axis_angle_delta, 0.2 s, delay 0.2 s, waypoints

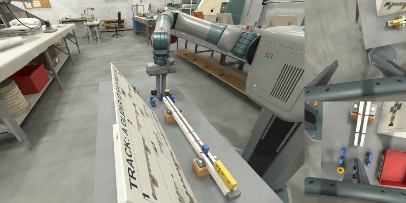R 508 -228 38, 0 0 -100, 100 5 0, 11. L 348 492 240, 0 0 -100, 0 -100 0, 128. Base. Camera 686 381 416, -18 -82 -55, -97 23 -3

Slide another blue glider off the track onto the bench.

right position: 0.1 0.0 -0.7; rotation: -0.93 0.34 0.12 0.5; gripper: 0.0
left position: 0.0 0.1 0.0; rotation: 0.59 -0.81 -0.02 0.1
base: 0.0 0.0 0.0
